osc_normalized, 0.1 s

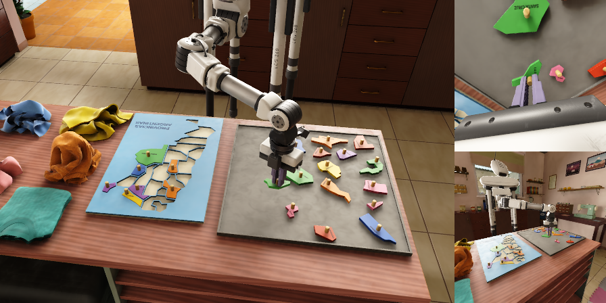R 728 369 854, 1 1 -100, 22 98 1, 9. Base. Camera 1524 566 1631, -70 -32 -64, -42 91 1

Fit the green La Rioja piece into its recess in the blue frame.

[0.043, -0.166, -0.003, 0.000, -0.009, -0.106, 0.99, 0.000, 0.000, 0.000]
